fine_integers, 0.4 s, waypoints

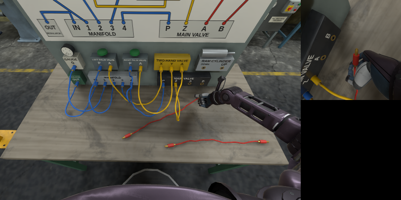R 534 -222 864, 37 83 -43, 18 -51 -84, 0, tips 14 31 88, 17 41 90, 6 39 50, -9 37 45, -19 37 41. Base. Head 2 56. Camera 122 -1 1443, 56 2 -83, 3 -100 0
53442,-22199,86437,-20485,373,-5111,0,1411,3147,8763,1744,4107,9010,574,3919,4982,-866,3690,4486,-1942,3661,4058,0,0,0,273,9780

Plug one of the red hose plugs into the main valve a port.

52115,-22820,85826,-22498,-2407,-5774,0,1703,4684,7837,2075,2754,7814,575,3719,5482,-864,3473,4944,-1820,3424,4503,-1,-18,1,273,9777
